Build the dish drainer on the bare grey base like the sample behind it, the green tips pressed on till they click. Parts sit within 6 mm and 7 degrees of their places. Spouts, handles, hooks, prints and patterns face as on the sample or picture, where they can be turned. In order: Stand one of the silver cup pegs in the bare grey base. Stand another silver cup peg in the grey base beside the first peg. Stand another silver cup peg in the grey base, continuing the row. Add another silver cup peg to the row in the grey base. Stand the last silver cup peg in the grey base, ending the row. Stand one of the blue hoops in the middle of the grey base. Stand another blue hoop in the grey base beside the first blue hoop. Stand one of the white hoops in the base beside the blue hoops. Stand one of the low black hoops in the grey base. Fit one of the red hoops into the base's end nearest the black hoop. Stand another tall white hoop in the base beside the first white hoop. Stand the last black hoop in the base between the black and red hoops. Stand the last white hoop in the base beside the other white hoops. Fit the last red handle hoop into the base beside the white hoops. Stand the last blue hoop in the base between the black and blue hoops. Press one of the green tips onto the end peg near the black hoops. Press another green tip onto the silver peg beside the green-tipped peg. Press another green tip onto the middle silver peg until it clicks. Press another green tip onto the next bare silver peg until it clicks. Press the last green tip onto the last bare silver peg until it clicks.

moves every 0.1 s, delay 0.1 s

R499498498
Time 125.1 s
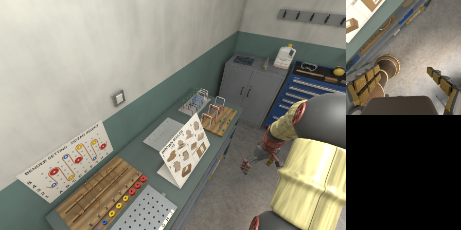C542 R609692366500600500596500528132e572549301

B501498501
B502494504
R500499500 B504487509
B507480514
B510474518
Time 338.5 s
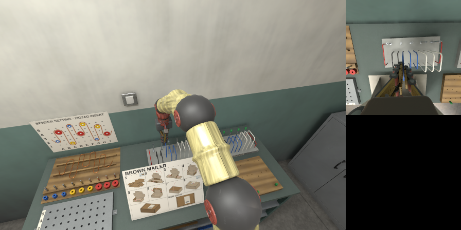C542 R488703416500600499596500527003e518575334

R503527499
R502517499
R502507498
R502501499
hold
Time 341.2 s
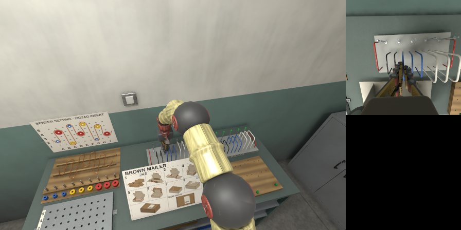C542 R489720414500600500596500527003e516583339

R502511497
R502513496
R502514496
R502514496
hold
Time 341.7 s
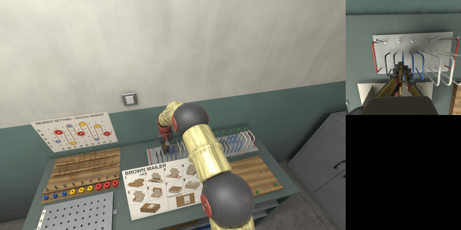C542 R489724415500600500596500527003e516585340

hold
R502502497499500500510
R501498498499500500507
R501497498
hold
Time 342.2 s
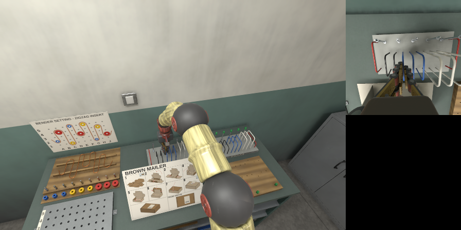C542 R489724414500600500596500527004e516585340

hold
R502497499
hold
hold
R501498499
hold
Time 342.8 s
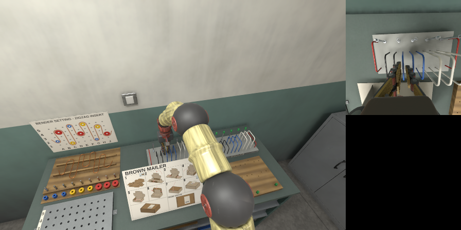C542 R489724414500600499596500527013e516585340

hold
R501488499500500500510
R501476499
R502460500
R507453499
R523458501
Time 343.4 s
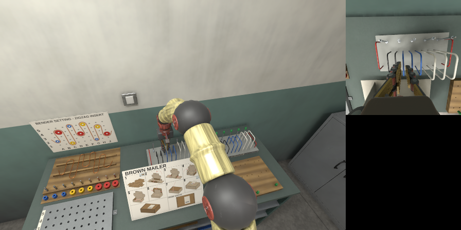C542 R489715413500600500596500527014e517579336

R540472502500500500500
R552489502
R555501501
R556509496
R555509493
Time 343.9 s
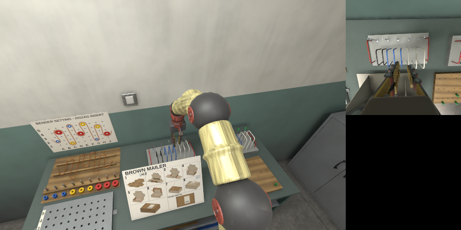C542 R509703415500600500596500527023e529571334

R554509489
R554509486
R553509483
R552509480
R549510476
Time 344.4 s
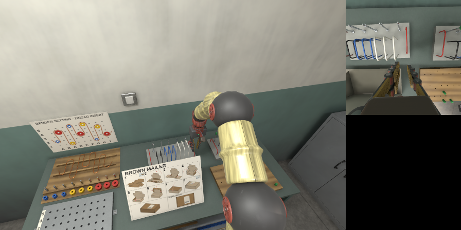C542 R538709410499600500596501527023e543569333

R547509473
R545510469
R543509466
R540509462
R537509459
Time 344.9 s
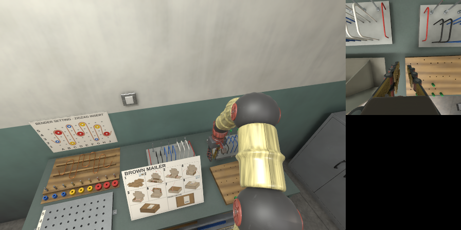C542 R564716396499600500596501527023e556567328

R533510456
R531510455
R528509453
R526509452
R522512450
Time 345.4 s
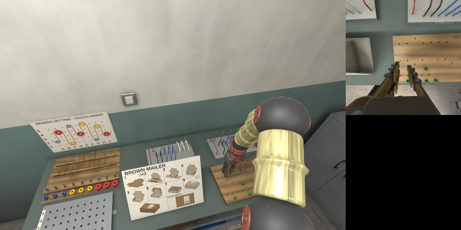C542 R583722374499600500596500527023e566565320

R520515452
R515520460
R510522471
R505520483499500499500
R501515491
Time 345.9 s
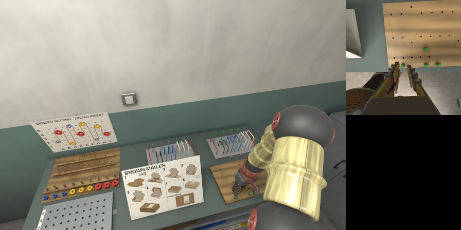C542 R593732352500600500596500527023e575567316

R499507497
R499501498
hold
hold
hold
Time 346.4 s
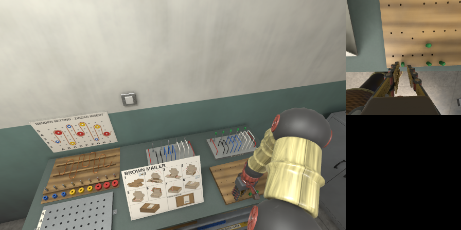C542 R593736350500600499596500527023e577570317

hold
R498498499
hold
R498499499
hold
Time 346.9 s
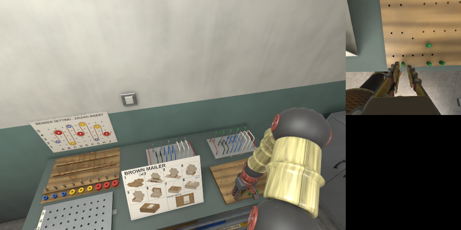C542 R593736350500600499596500527023e576570317

hold
hold
R499503500
R498508501
R498513501
R499514500
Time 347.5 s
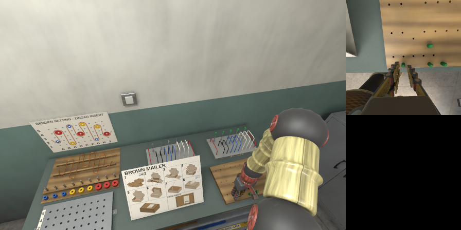C542 R593739351500600499596500527023e577572319

R499513498
R500509499
R500504498
hold
hold
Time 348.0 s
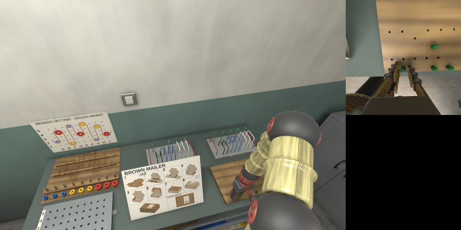C542 R593745351500600499596500527023e578577322

R499498499
R499499499500500500477
hold
R499498499
hold
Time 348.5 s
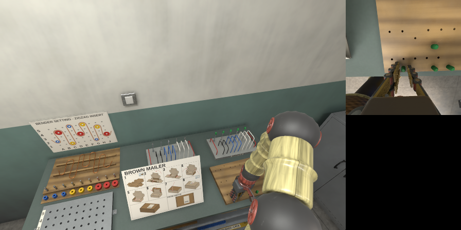C542 R593745351500600499596500527023e579577322

hold
hold
hold
hold
hold
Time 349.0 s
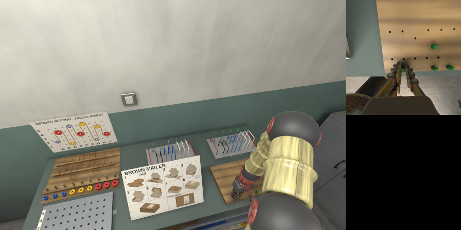C542 R593745351500600499596500527012e578577322

hold
hold
hold
R500488499
R500476499
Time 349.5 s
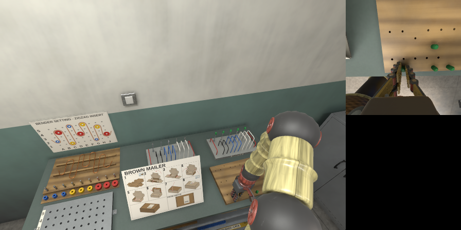C542 R592745350500600499596500527011e578577322

R500462499
R499452499
R498446501
R496446506
R489455519
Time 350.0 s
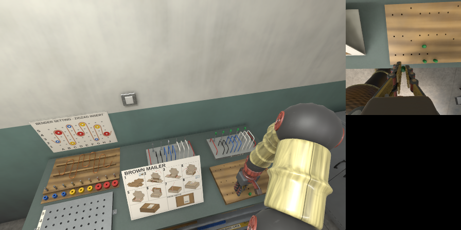C542 R592722351501600500596499527011e572561311

R480467532
R473481542
R470490546
R467496544
R466497542
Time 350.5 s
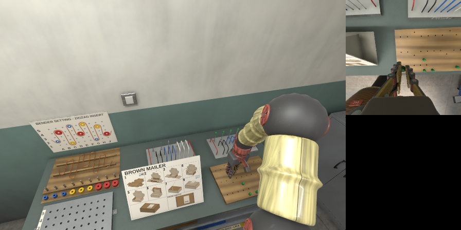C542 R580709371501600498596499527011e563556311

R464498540
R463498540
R461498539
R459498538
R458498536
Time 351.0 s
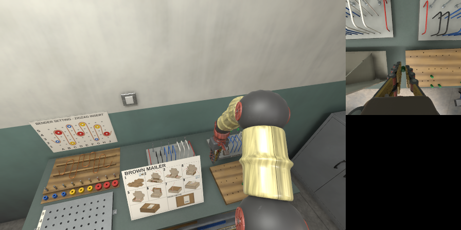C542 R560709392501600499596499527011e554561322

R457498534
R456498532
R455498531
R454499529
R453498527
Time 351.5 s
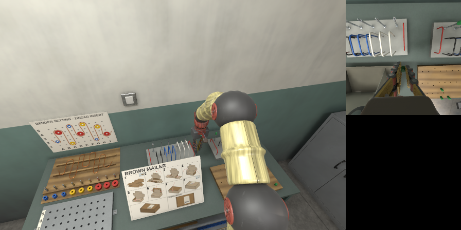C542 R536709410501600499596499527011e542569332

R452498525
R451497524
R450498521
R449498519
R449498517
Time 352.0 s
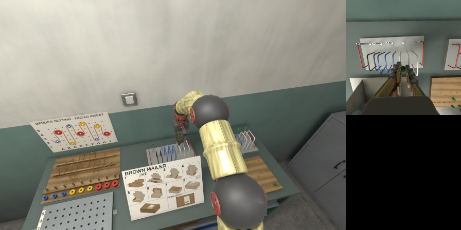C542 R510708423501600499596499527011e529577339

R449498516
R448498514501500501500
R448499512
R448501510
R451506507
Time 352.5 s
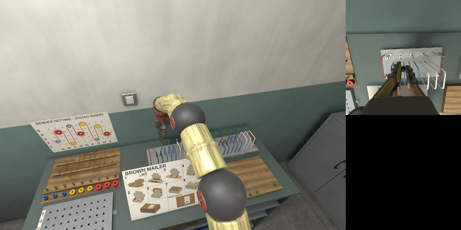C542 R481708431501600499596499527011e515588343

R460513505
R472519503
R486519501
R496514500
R500505499
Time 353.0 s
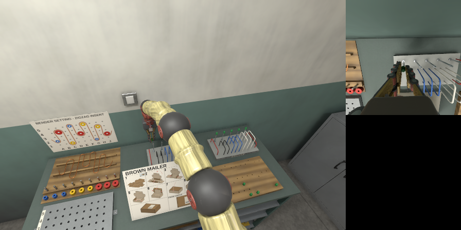C542 R465717433501600499596499527011e505600346

hold
R501498499
hold
R502499498
R505499495
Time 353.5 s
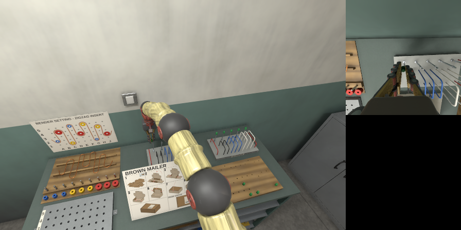C542 R464718433500600500596500527011e504602347

R507500492
R507501492
R505502495
R502503498
R501504499
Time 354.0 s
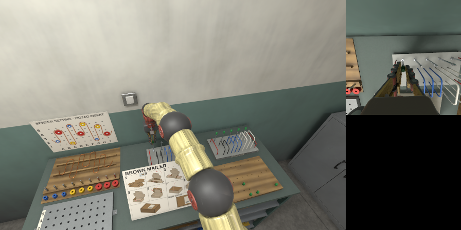C542 R466720431500600500596500527011e505600346

R501504499
R502504498
hold
hold
hold
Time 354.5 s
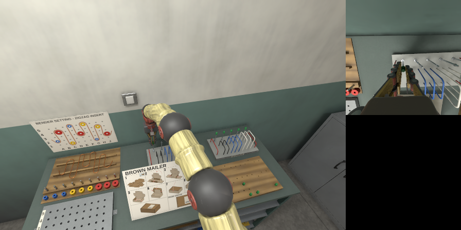C542 R466721431500600500596500527011e505601347

R501506498
R501509497
R501511496
R502513494
R502516493
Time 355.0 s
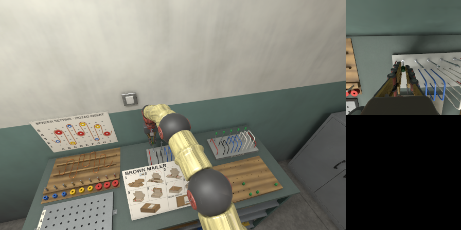C542 R465723431500600500596500527011e504602348

R502516494
R502515495
R502514495
R502508497
R501501498
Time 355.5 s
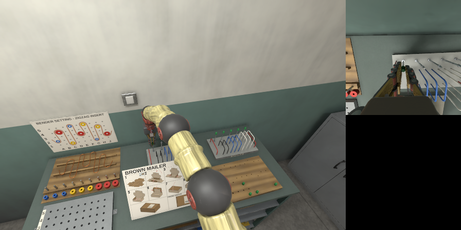C542 R464724431500600501596500527011e503603349

R501500498
hold
R502500497
hold
R502500497500500500512
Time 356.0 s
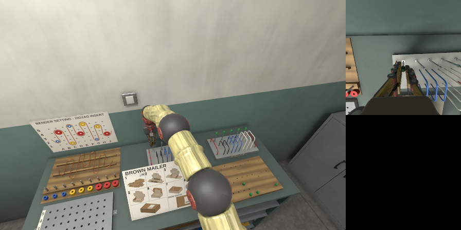C542 R465724430500600500596500527011e504602347

R502499498
R502498499
R502497499
hold
hold
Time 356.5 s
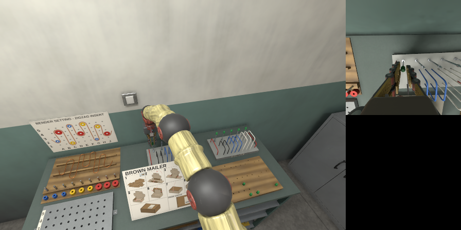C542 R465723430501600500596499527022e504602347

hold
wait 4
R503498498
hold
hold
hold
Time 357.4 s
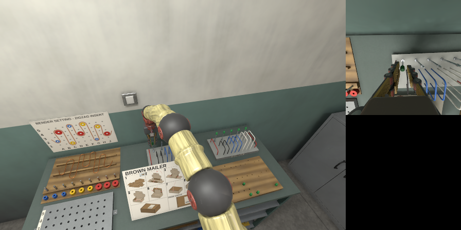C542 R466723430501600500596500527023e504602347

R501488499
R502477499
R504462499
R510457496
R524461493
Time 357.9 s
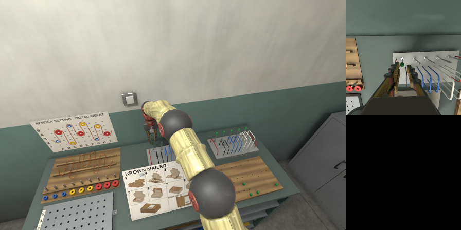C542 R467712429500600500596499527023e506596344

R539474488
R549487485
R552496484
R552502483
R551504483
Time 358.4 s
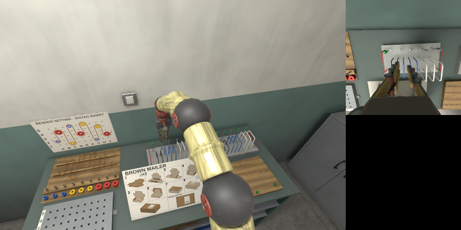C542 R489704423500600500596500527023e517580339

R551504482
R551503481
R551503481
R551503481
R551503481
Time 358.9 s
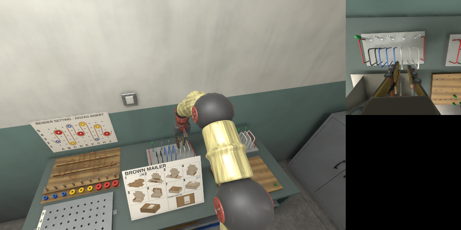C542 R516707415500600500596500527023e530572335

R550504480
R550504479
R549504478
R549503478
R549503478
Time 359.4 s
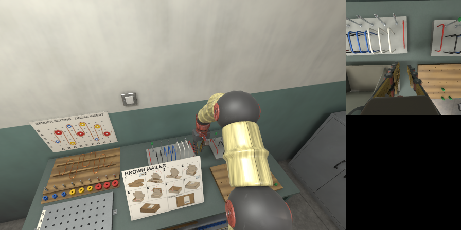C542 R543710405500600500596500527023e543567330

R549504477
R548504477
R547504476
R547503476
R547503476
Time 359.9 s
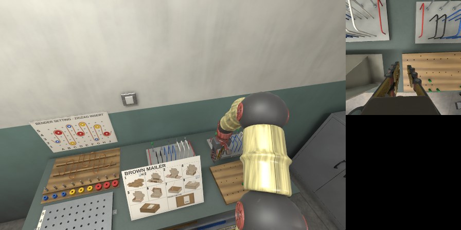C542 R569713393500600500596500527023e556565326

R547503476
R546504475
R545504474
R545507474
R544510474
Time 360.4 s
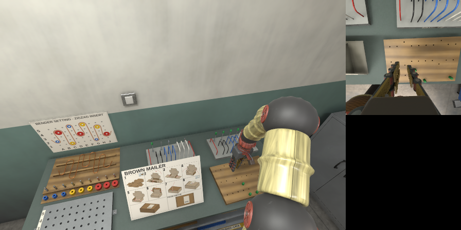C542 R595716381500600500596500527023e570565321

R538521477
R530530482
R517534489
R505532495
R499525499
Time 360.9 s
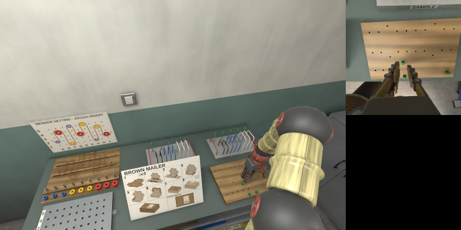C542 R610731372500600499596501527023e582573322

R498516498
R499507498
hold
hold
hold
